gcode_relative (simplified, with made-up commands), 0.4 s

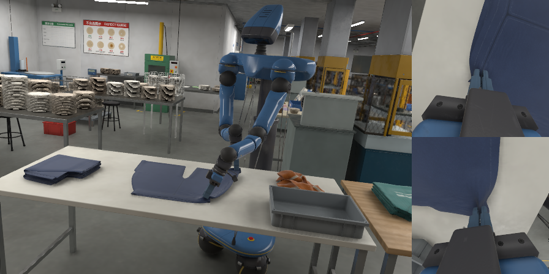R 343 162 51, -3 15 -99, -73 -68 -8, 7. L 720 304 31, 34 -22 -91, -68 -73 -8, 7. Base. Camera 1739 1306 687, -68 -69 -25, -73 68 8

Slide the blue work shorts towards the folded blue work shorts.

T1 G91 G1 X9.5 Y-11.8 Z41.4 A9.3 B1.4 C1.9 S7.2
T2 G91 G1 X3.7 Y-7.1 Z16.9 A8.8 B1.7 C1.5 S7.6
